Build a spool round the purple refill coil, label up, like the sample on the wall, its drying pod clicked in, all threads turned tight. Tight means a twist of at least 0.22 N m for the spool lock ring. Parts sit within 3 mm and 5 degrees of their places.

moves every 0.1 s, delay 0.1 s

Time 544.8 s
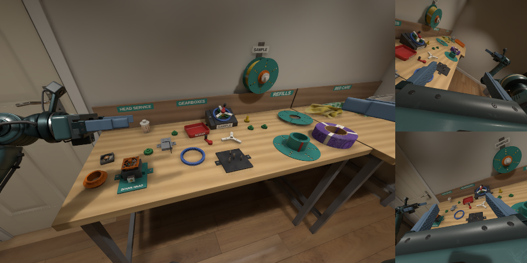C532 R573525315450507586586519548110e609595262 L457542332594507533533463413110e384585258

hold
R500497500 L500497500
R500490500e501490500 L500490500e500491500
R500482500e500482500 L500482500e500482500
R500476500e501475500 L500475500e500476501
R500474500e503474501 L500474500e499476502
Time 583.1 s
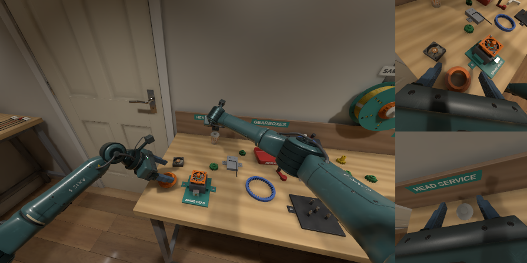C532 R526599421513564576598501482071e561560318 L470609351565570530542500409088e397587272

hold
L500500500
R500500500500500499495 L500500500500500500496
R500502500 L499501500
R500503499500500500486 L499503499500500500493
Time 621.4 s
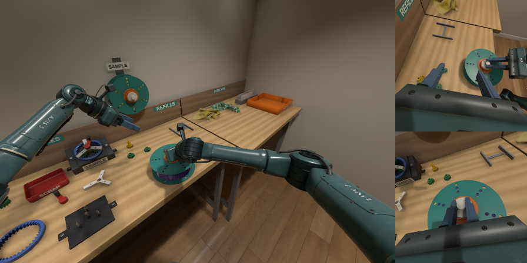C532 R471603374454560565581499558019e568569314 L434574383556570545563500422076e397560287

hold
hold
hold
R500501500
R501500500
R501499500
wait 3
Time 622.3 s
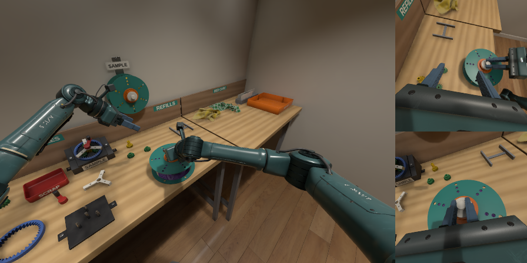C532 R471604374454560565581499558019e567569314 L434574383556570545563500422076e397560287

hold
R501499500500500500517
hold
hold
hold
hold
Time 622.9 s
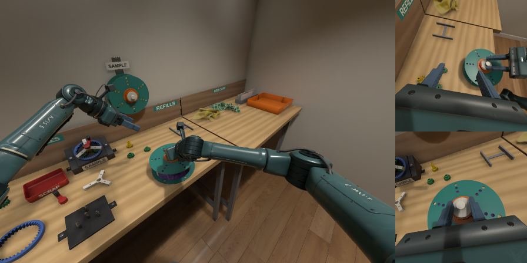C532 R471603375454560565581499558036e567569315 L434574383556570545563500422076e396560288

R499500500
R500497500
R500493499
R504489496499500499500
R508487490
R515488481498499498510
R523491470496498498500e527491496
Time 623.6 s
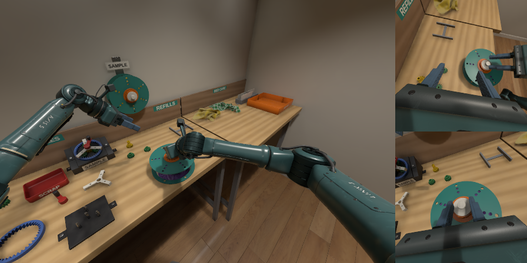C532 R473599371454561564581499559036e571566315 L434574383556570545563500422076e397560287

R530493463495498497524e533491493
R532496459495498497500e534494490
R529498461495499497514e530494490
R523499469495499497500
R515499480496499497500
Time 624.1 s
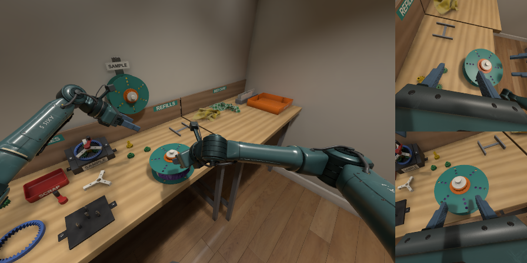C532 R488596353456568558579500561069e587563310 L434574383556570545563500422076e396560287

R508500490
R503500496
R501501499
hold
hold
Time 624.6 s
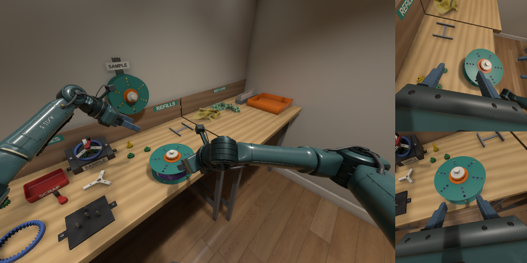C532 R491596348457571556579500562069e589562309 L434574383556570545563500422076e396560287

hold
hold
hold
hold
hold
